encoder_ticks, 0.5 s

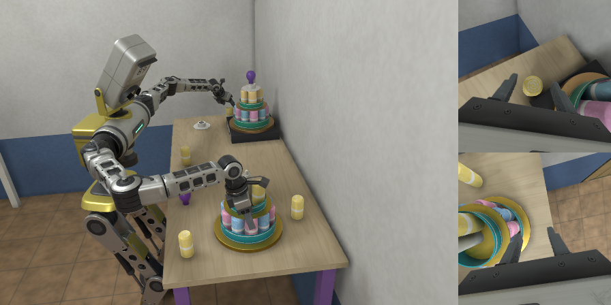R joints 94 51 -90 81 -92 78 16, 564 -299 973, 26 7 -96, 25 -97 0, 51. L joints 90 89 -107 49 -99 41 32, 338 837 919, 30 57 -76, 88 -47 0, 68. Torso joints 391. Base. Camera 651 -1176 1707, -14 86 -48, 99 14 -5
3117,2629,1020,2974,997,2936,2234,51,3067,3058,833,2606,917,2513,2416,68,391,0,0,2048

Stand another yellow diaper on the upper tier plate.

3116,2629,1020,2974,997,2936,2233,51,3003,3030,798,2579,977,2443,2430,68,391,0,0,2048
